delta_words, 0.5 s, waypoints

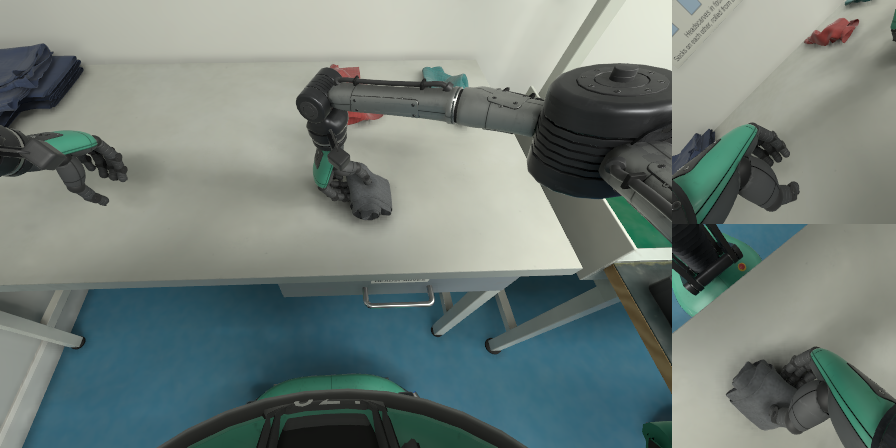R 46 487 401, 69 70 15, -69 71 -15, 33, tips 15 23 124, 21 71 125, 4 71 125, -13 71 122, -28 73 109. L -383 402 332, 0 100 0, -13 0 -99, 36, tips 15 -21 124, 21 -72 125, 4 -73 125, -12 -73 122, -28 -75 109. Base. Head -3 52. Camera 1307, 0 84 54, 100 -1 0

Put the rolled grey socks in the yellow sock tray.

R left 2 up 1 close 1t500500500i500500500m500501500r500499500l500500500 L tipaway 0 open 1t500501500i500500500m500501500r500500500l500500500 B500500500 E500500
